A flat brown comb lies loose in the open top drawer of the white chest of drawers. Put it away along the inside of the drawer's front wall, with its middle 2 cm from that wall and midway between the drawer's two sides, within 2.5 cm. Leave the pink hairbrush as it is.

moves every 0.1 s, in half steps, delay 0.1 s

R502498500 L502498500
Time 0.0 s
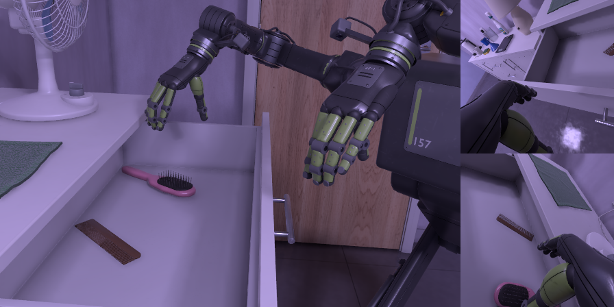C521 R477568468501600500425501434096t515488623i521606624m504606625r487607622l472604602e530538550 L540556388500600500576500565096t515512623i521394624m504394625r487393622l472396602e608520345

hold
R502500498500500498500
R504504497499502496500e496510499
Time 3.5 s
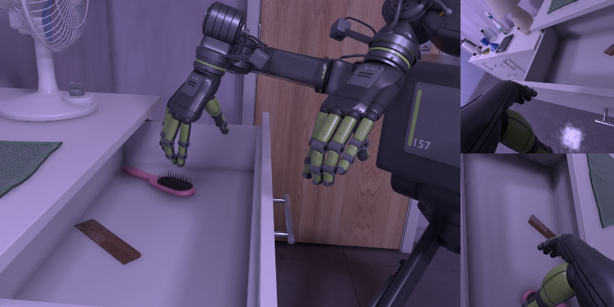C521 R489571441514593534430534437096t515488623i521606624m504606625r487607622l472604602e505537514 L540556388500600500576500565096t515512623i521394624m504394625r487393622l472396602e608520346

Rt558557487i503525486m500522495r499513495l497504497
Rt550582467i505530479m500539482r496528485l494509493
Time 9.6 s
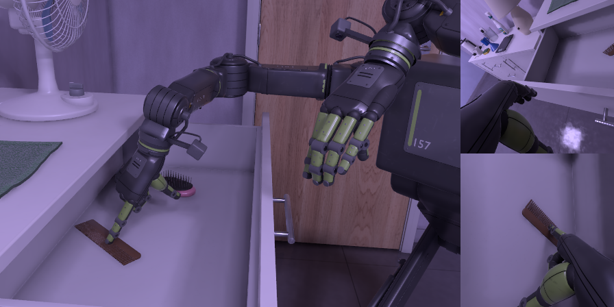C521 R466607436514589544431540440091t519487623i525646594m505540564r490538559l473536555e501549502 L540556388500600500576500565096t515512623i521394624m504394625r487393622l472396602e608520346

R549502478499500492500
R558500474500500488500
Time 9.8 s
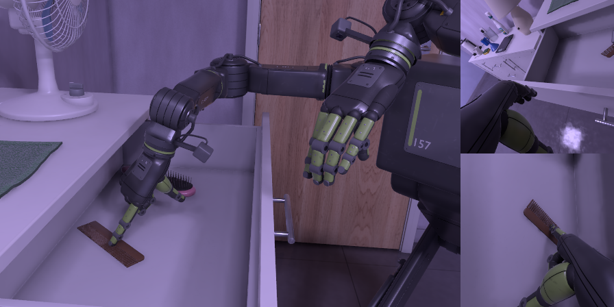C521 R469607435514589544431540440091t519487623i524647593m505541564r490538559l473536555e501549502 L540556388500600500576500565096t515512623i521394624m504394625r487393622l472396602e608520346

R564500471499500484500
R566500471497500482500
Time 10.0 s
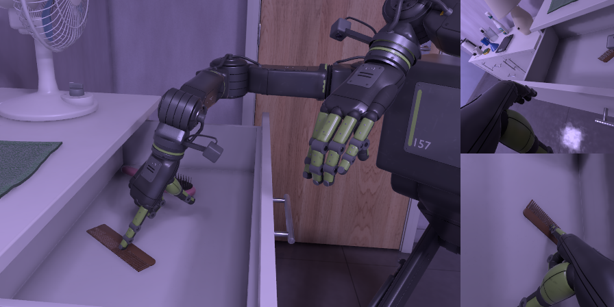C521 R476607431518589542432542440092t519487623i524647593m505541564r490538559l473536555e501549500 L540556388500600500576500565096t515512623i521394624m504394625r487393622l472396602e608520346

R564500471497500482500
R566500471497500480500
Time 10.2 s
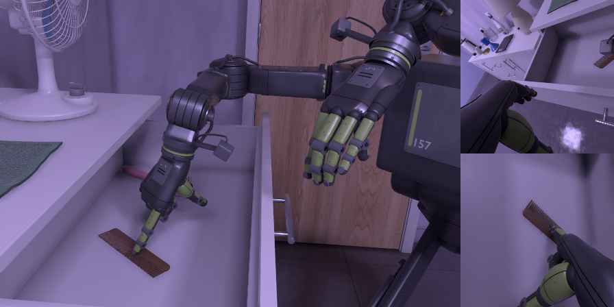C521 R483607428523589540434544439092t519487623i524647593m505541564r490538559l473536555e501550499 L540556388500600500576500565096t515512623i521394624m504394625r487393622l472396602e608520346

R564500473497498480500
R559500476497498480500
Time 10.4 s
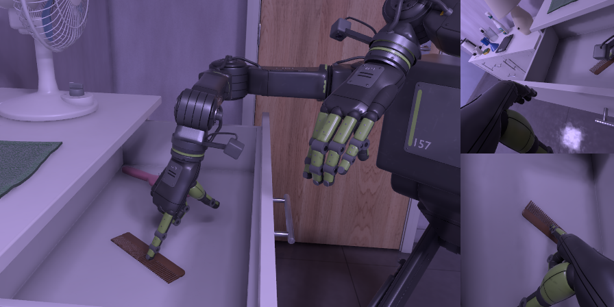C521 R489606425528588537437546438092t519487623i524647593m505541564r490538559l473536555e501550498 L540556388500600500576500565096t515512623i521394624m504394625r487393622l472396602e608520346

R550500482499492482500
R541502489499482484500
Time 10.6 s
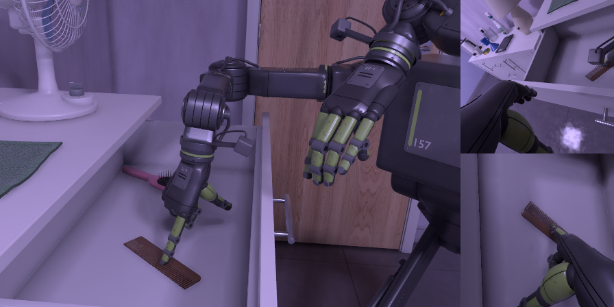C521 R495606422532588536440548436092t519487623i525647593m505541564r490538559l473536555e501551497 L540556388500600500576500565096t515512623i521394624m504394625r487393622l472396602e608520346

R533502492500474486500
R532502495502470486500
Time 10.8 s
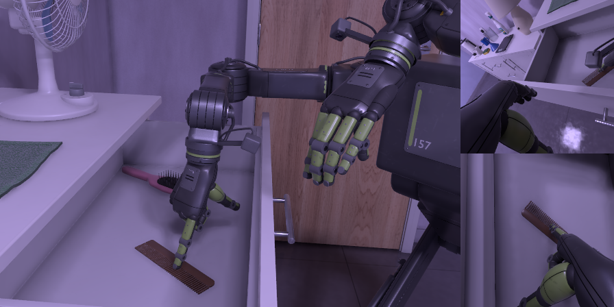C521 R498606421533587537447550431092t519487623i525647593m505541564r490538559l473536555e501551497 L540556388500600500576500565096t515512623i521394624m504394625r487393622l472396602e608520346

R530504507502472488500
R525504526503476491500
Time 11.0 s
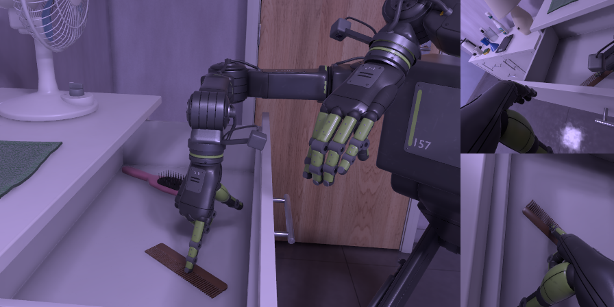C521 R501605420533586540457551426092t519487623i525647593m505541564r490538559l473536555e501552497 L540556388500600500576500565096t515512623i521394624m504394625r487393622l472396602e608520346

R521504543505480493500
R519504552505484493500
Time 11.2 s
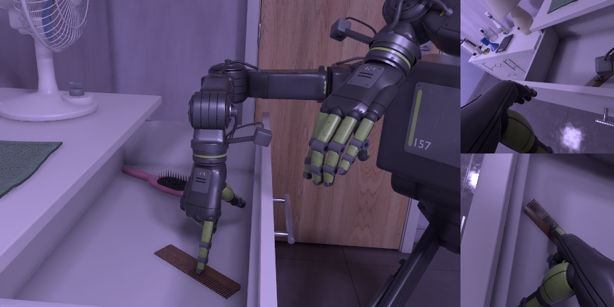C521 R503605423531586541462551423092t519487623i526647592m505541564r490538559l473536555e501552499 L540556388500600500576500565096t515512623i521394624m504394625r487393622l472396602e608520346

R519504554505484493500
R519504552505482493500
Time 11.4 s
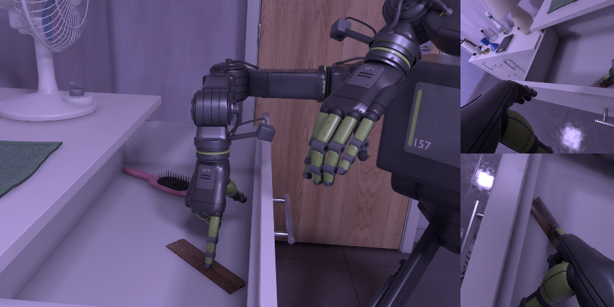C521 R505605429530585543468551420092t519487623i526648592m505541564r490538559l473536555e502552506 L540556388500600500576500565096t515512623i521394624m504394625r487393622l472396602e608520346

R520504547505480495500
R521504541508478497500
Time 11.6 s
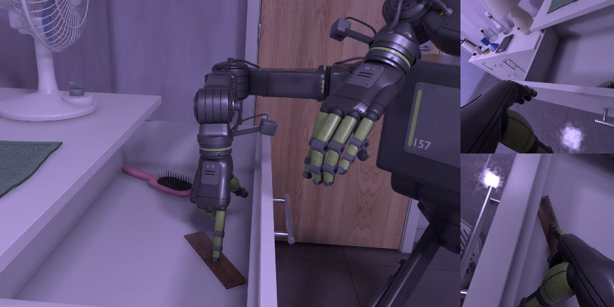C521 R506605433529585544473551419092t519487623i527648592m505541564r490538559l473536555e503552508 L540556388500600500576500565096t515512623i521394624m504394625r487393622l472396602e608520346

R520504537508480497500
R520504533506482497500
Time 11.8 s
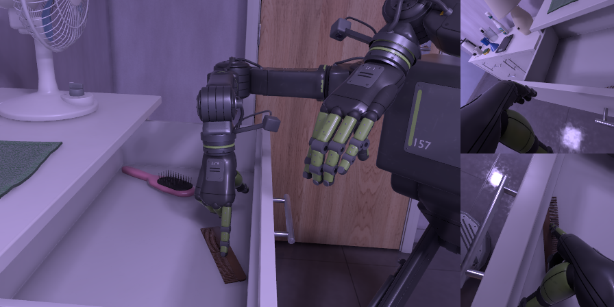C521 R507605437526585546479552417092t519487623i526648591m505541564r490538559l473536555e503552511 L540556388500600500576500565096t515512623i521394624m504394625r487393622l472396602e608520346

R517504528506486499500
R512504522506488499500e501490508
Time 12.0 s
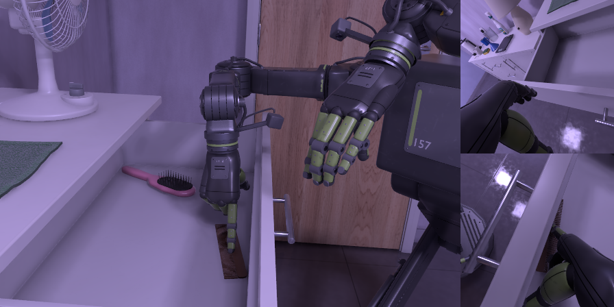C521 R509605440523585548484552416092t519487623i526648591m505541564r490538559l473536555e504552514 L540556388500600500576500565096t515512623i521394624m504394625r487393622l472396602e608520346

R509504515e502494500
hold
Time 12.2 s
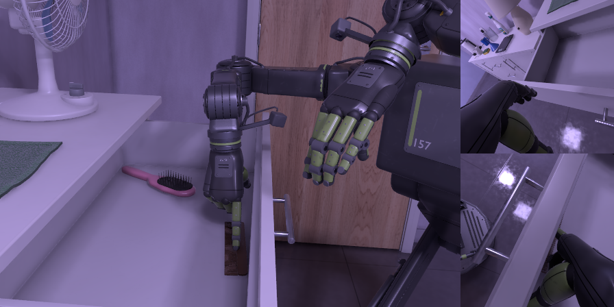C521 R510605443521585548488551415092t519487623i526648591m505541564r490538559l473536555e505552516 L540556388500600500576500565096t515512623i521394624m504394625r487393622l472396602e608520346

hold
hold
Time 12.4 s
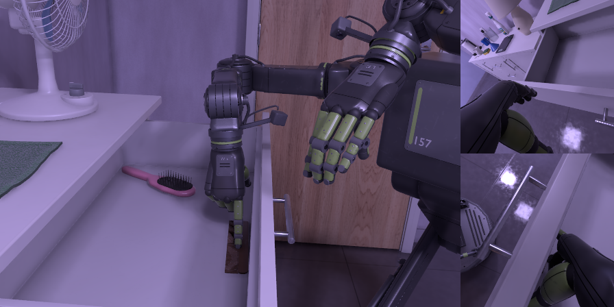C521 R510605443521585549488552415092t519487623i527647592m505541564r490538559l473536555e505551516 L540556388500600500576500565096t515512623i521394624m504394625r487393622l472396602e608519345

R503502504
R503494504
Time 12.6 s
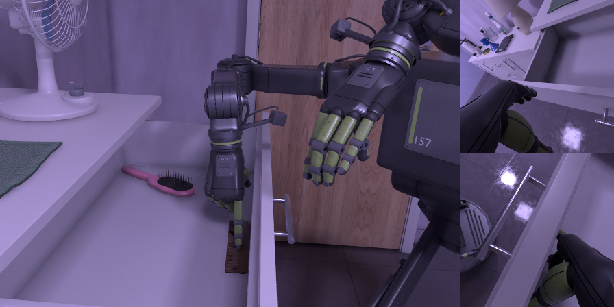C521 R510605443521585549488552415092t519487623i527647592m505541564r490538559l473536555e505551516 L540556388500600500576500565096t515512623i521394624m504394625r487393622l472396602e608519345

R498480502
R494460501506500499500
